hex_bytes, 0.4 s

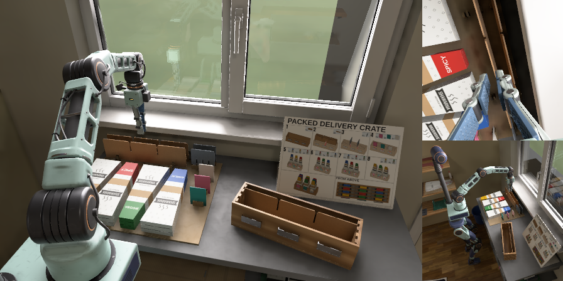R -290 662 1104, 0 100 -1, 22 1 98, 14. Base. Camera 846, 0 55 84, 100 1 0

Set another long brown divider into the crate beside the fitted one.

82F80B8DF800800800E6F800800800
